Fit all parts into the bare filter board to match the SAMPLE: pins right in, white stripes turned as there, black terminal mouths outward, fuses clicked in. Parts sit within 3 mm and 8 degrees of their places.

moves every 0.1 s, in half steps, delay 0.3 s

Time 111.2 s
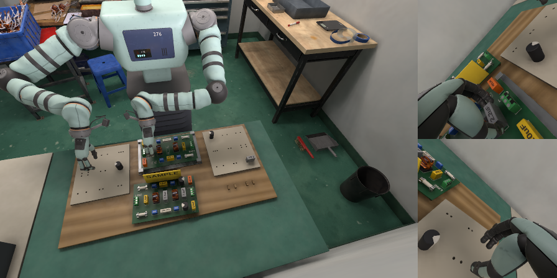C553 R397664341500600500497500400032t512517604i521562606m505562606e329613396 L445673363499600500476500597035t512484604i520437605m506437605e514623401

L522452501500510500500i500498500
L551466500500520500500t500502500i500498500m500498500
L583482497500532500500i500498500m500499500
L608492496500544500500
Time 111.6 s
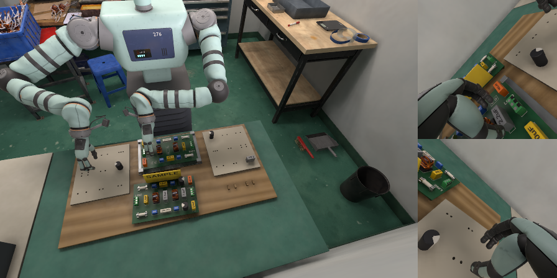C553 R396664341500600500497500400032t512517604i521562606m505562606e329613396 L446667363499600500477500597040t512487604i520435605m506433605e515620400

L622496497500550500500
L626498496500552500500
L626498496502552500500
L626498496502554500500
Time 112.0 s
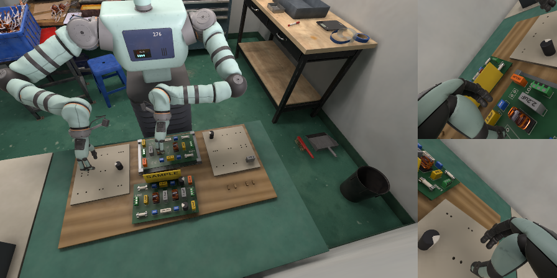C553 R396664341500600500498500400032t512517604i521562606m505562606e329613396 L463663362499600500501500600044t512489604i520433605m506432605e536616406

L625498494502554500500
L627498492500552500500
L629498493500550500500
L629502493500550500500
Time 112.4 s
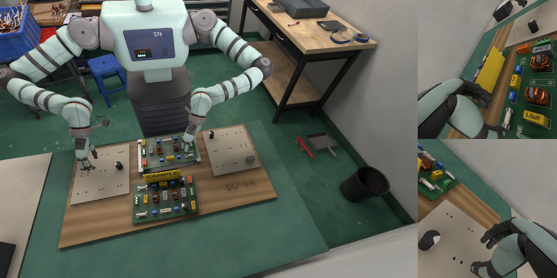C553 R397664341500600500497500400032t512517604i521562606m505562606e329613396 L490663361500600501541500591044t512489604i520432605m506432605e560607424

L627508492500552502500
L625514494500554502500
L620518495500552500500
L610520497500548500500
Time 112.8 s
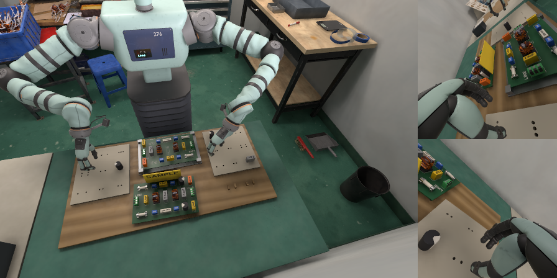C553 R397664341500600500498500400032t512517604i521562606m505562606e329613396 L519663359501600500573499569044t512489604i520432605m506432605e569599436

L589520496500540498500
L558514499501526496500
L529508500501514496500
L508504502500506498500
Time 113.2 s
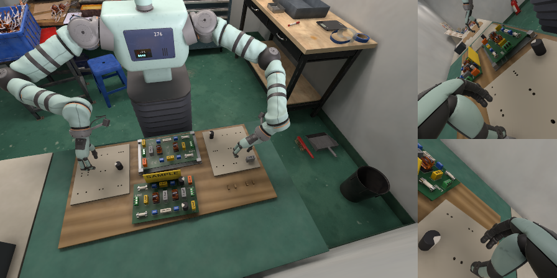C553 R397663341500600500497500400032t512517604i521562606m505562606e329613396 L546667358499600500593501536044t512489604i520432605m506432605e567606434

hold
hold
hold
hold
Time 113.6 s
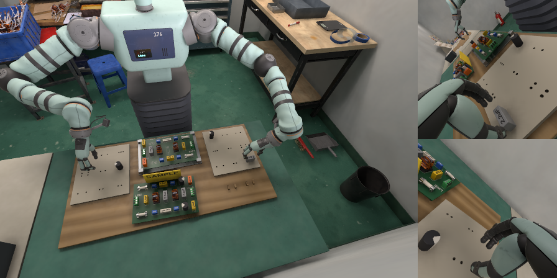C553 R397664341500600500497500400032t512517604i521562606m505562606e329613396 L554670357499600500597501523044t512489604i520432605m506432605e563609429

hold
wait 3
L497506503
L497516503
L500520502
